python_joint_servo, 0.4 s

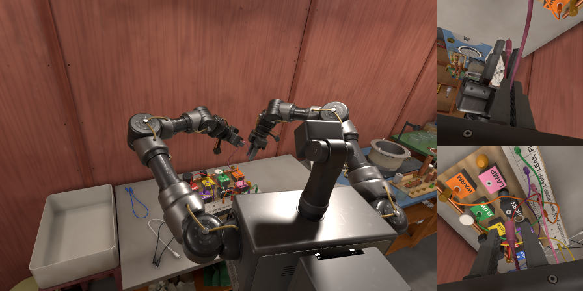R joints 118 6 -123 70 -51 43 73, 630 -52 270, 0 29 -96, -100 -2 -1, 28. L joints 113 29 -103 101 -34 7 110, 610 11 354, 35 -70 -62, 89 45 0, 3. Torso joints 720. Camera -329 333 922, 84 -19 -51, -18 -98 7
right.servo_j([2.061, 0.105, -2.154, 1.215, -0.899, 0.745, 1.270])
right.gripper.move(0.028)
left.servo_j([1.981, 0.499, -1.789, 1.760, -0.594, 0.115, 1.927])
left.gripper.move(0.003)
torso.move(0.720)

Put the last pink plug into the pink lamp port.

right.servo_j([2.060, 0.106, -2.153, 1.217, -0.899, 0.743, 1.271])
right.gripper.move(0.000)
left.gripper.move(0.000)
